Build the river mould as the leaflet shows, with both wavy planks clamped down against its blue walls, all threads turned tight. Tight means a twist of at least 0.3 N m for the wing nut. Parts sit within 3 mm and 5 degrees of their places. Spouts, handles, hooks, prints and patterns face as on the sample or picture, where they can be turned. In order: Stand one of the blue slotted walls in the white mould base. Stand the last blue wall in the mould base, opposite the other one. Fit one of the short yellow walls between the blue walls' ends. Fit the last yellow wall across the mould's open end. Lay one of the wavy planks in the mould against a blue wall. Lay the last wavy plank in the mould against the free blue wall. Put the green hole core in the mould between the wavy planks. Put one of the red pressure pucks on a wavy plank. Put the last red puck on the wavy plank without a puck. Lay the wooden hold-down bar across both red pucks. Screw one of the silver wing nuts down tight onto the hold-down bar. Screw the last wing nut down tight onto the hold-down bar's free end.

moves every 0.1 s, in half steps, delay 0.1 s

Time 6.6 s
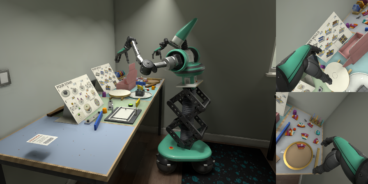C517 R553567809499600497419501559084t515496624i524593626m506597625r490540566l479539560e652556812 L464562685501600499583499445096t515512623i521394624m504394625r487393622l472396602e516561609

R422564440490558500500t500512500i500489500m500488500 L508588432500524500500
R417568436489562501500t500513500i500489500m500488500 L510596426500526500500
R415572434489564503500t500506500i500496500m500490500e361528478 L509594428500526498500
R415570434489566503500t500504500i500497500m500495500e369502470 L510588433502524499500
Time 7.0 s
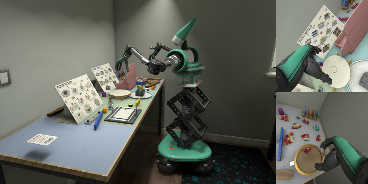C517 R536580796497599490449507586054t515512624i524580626m506583625r490540566l479539560e629561812 L465581672501600498572498431096t515512623i521394624m504394625r487393622l472396602e530557591

R415570434488566505500t500499500m500499500e380480462 L508572444502520500500
R417568434490564508500t501512499i499492499m500495499r500500498l500501498e386468453 L506550458501514502500
R419574435492564508500t500502500i500499500m500499500r500500499l500500499e390468444 L504530474500508500500
R423578438492566508500i500501500r500501500e393486433
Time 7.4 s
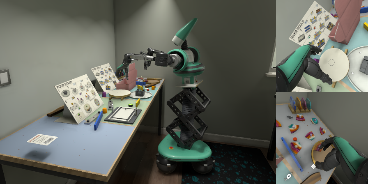C517 R518595783488598486492513599044t516518624i523575625m506577625r490540565l479539559e605559806 L466594662501600499563499422096t515512623i521394624m504394625r487393622l472396602e542543583

R433584446493560511500r500500501e410516431
R449594457496552509500e430540433 L504500499
R472586472498534508500
R491566487499514504500
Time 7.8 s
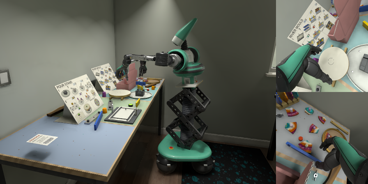C517 R504613773478597489531517593048t515515624i523578625m506578625r490540566l479539559e586560793 L466595662501600498563498422096t515512623i521394624m504394625r487393622l472396602e543543583

R502540499
R504516499
hold
hold
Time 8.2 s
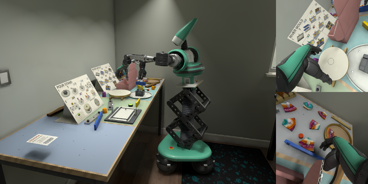C517 R504620772476597490534518592048t515515624i523578625m506578625r490540566l479539559e585565790 L466595662501600498563498422096t515512623i521394624m504394625r487393622l472396602e543543583

hold
hold
L507502498
hold
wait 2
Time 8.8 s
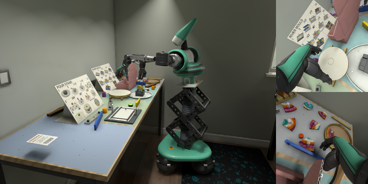C517 R503620772476597490533518592048t515515624i523578625m506578625r490540566l479539559e585565790 L466595662501600498563498422096t515512623i521394624m504394625r487393622l472396602e543542583

Rt500505500i500496500m500496500 L505500497
Rt500510500i500491500m500490500
Rt500507499i500497499m500497499
Rt499500500i500499500m500499500
Rt500502500i500496500m500496500
